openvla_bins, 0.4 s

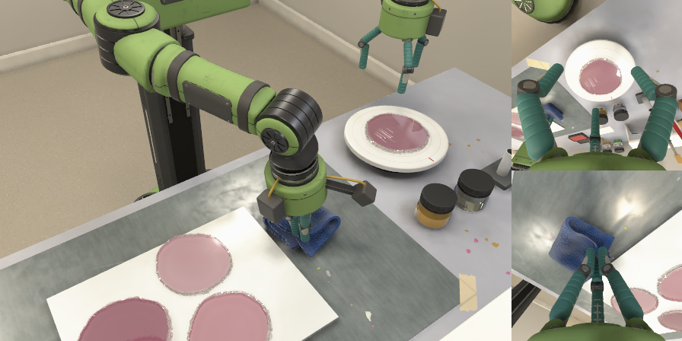R 73 93 736, 14 66 74, 28 69 -67, 7. L 255 -178 884, 0 74 68, 84 -37 40, 102. Camera 1451, 0 -74 -68

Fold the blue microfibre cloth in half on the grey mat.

124 118 122 125 125 131 16 128 128 128 128 128 128 255
